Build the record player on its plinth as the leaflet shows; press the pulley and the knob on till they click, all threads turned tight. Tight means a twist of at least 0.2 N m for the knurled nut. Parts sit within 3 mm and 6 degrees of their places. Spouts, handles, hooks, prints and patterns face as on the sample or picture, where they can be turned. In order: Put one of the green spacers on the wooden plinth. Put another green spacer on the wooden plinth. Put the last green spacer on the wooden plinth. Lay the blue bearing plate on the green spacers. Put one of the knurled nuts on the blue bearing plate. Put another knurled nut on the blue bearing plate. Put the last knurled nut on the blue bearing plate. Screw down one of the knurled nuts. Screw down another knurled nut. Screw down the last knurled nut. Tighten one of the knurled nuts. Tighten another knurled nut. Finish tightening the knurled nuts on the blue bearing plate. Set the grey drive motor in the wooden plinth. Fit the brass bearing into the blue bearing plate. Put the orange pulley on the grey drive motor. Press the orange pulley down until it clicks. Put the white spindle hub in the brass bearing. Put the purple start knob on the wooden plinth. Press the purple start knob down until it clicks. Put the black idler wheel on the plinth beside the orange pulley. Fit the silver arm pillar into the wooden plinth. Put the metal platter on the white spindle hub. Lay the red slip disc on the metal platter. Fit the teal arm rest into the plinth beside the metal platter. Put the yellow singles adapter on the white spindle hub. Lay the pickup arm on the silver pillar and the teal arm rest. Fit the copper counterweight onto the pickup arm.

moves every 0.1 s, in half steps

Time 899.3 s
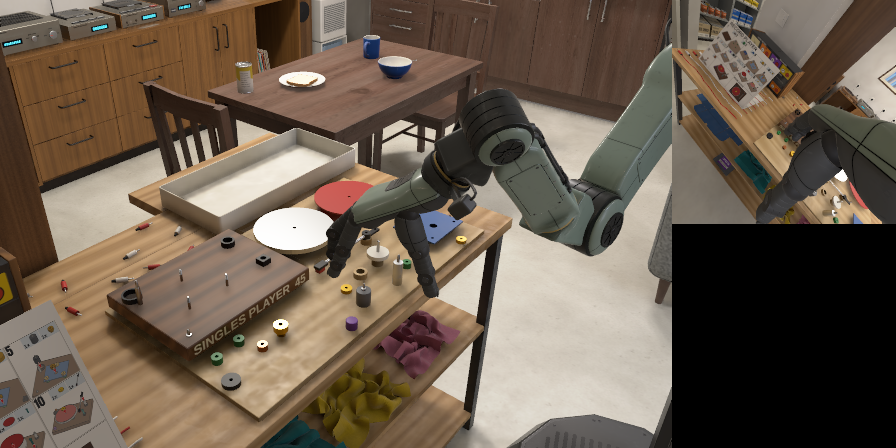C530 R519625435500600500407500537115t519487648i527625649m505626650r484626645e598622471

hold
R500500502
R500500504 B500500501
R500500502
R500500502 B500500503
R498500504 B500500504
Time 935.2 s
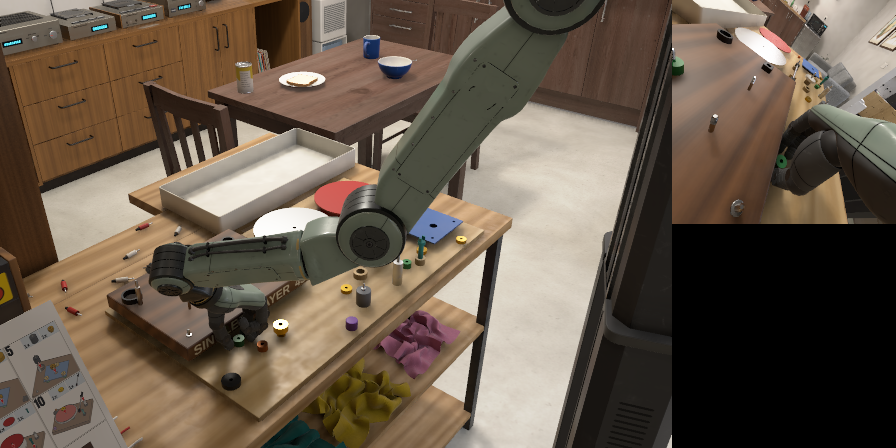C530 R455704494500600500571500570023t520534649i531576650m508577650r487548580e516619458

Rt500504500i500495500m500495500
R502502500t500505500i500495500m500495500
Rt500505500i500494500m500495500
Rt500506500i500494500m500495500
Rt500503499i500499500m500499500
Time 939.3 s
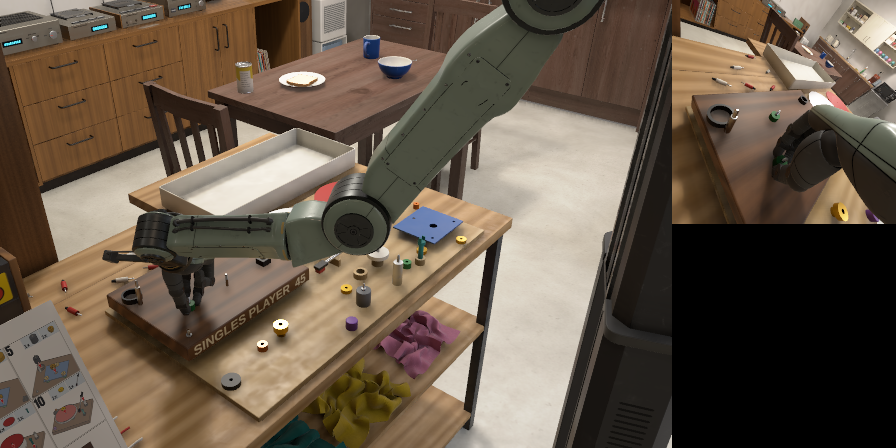C530 R429693507500600500515500599012t519539649i532569650m509570650r487552568e511616461

hold
Rt500500499i500501500m500501500
Rt500499500i500501500m500501500
Rt500495500i500505500m500505500r500500501
R500494500t500494500i500509499m500508499r500498505
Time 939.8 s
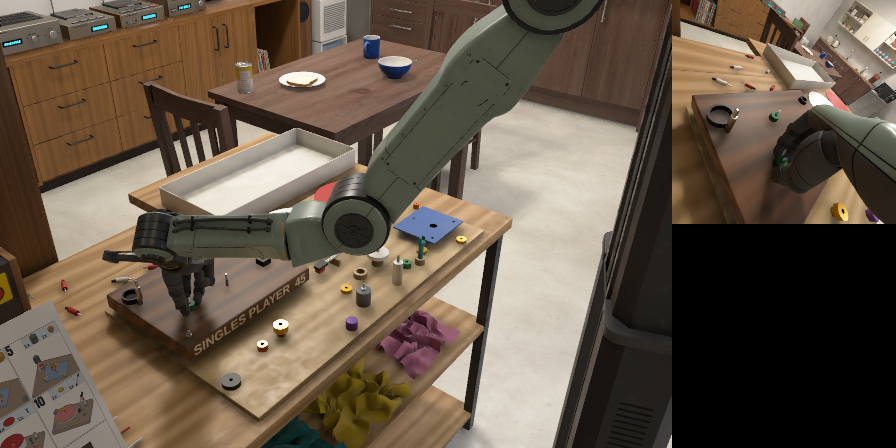C530 R429693507500600500515500599017t519536649i532572650m508573650r487552568e511616461

R502472500t500494500i499507500m500506500r500497508
R506452502498496500500t500499500i499503500m500502500r500497508
R525460514496482500500t500502500r500499506
R546480525494466500500t500503500
R562494530494456500500r500500502
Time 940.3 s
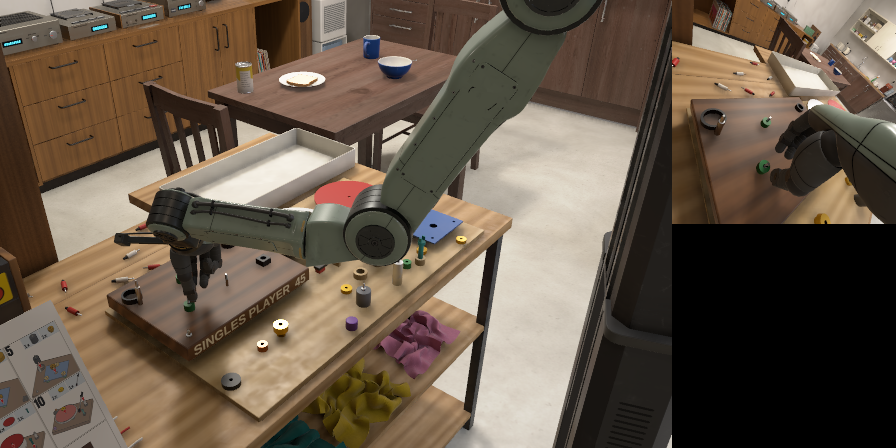C530 R434685509500600497501503600026t519533649i531578650m508578650r487549578e522622462

R568496533494452498500
R570500535494450496500
R568502535494450496500
R568502533494450496500
R564500533494452496500
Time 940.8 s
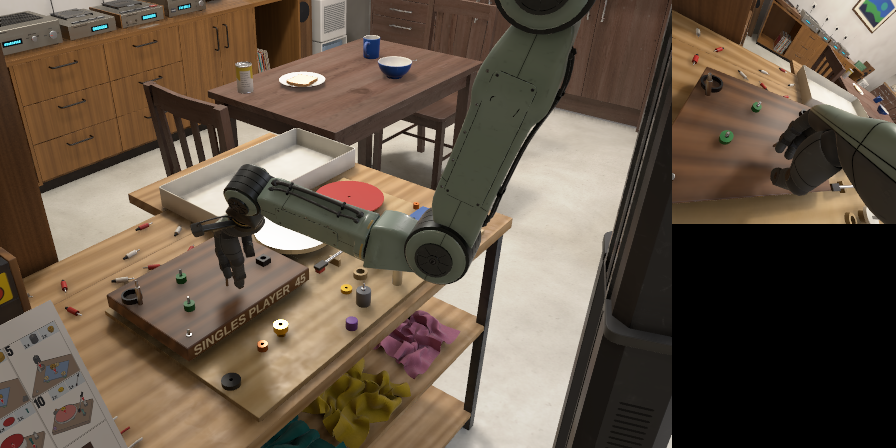C530 R453685518506600493455509589025t519534649i531578650m508578650r487548579e545629461

R562500530496454496500
R560500530496456494500
R562502530496456494500
R562502530496454494500
R562502528499452492500
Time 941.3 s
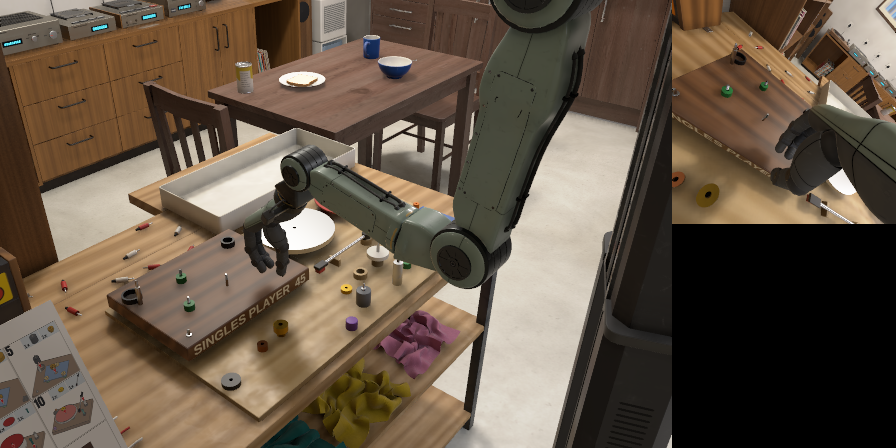C530 R471685527514599493422515560025t519534649i531578650m508578650r487548579e555631461

R564498531499452492500
R566500533499452492500
R568500533499450492500
R570502533501446490500
R574500533501446490500
